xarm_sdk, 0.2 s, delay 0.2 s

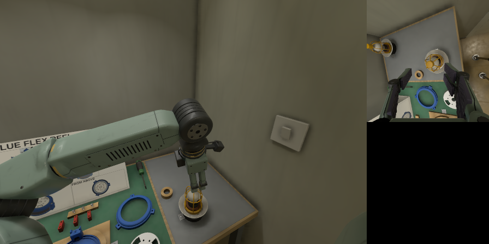R 497 -300 204, 26 -28 -92, -87 34 -35, 73. Base. Camera 230 -56 534, 74 -56 -37, -60 -80 0
arm.set_servo_cartesian([497.2, -299.9, 203.8, -159.4, -9.2, -114.7])
arm.set_gripper_position(520)
base.move(0.0, 0.0, 0.0)

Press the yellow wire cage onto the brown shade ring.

arm.set_servo_cartesian([484.3, -285.8, 220.8, -154.5, -23.1, -98.3])
arm.set_gripper_position(567)
base.move(-0.1, 0.2, 0.0)
